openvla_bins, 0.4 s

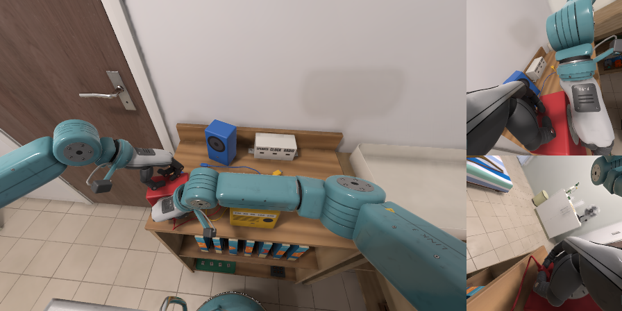R -172 178 532, -5 43 90, -99 12 -11, 2, tips 18 34 106, 19 57 108, 6 46 62. L -178 76 499, 9 73 68, -78 47 -41, 4, tips 18 -33 105, 18 -60 107, 6 -44 74. Base. Head 6 49. Camera 542, 0 -66 -75

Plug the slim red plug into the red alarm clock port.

129 125 130 128 128 128 0 128 129 127 128 127 127 128 128 128 129 129 127 128 128 128 0 128 125 127 129 129 128 128 128 125 128 128 128 128 128
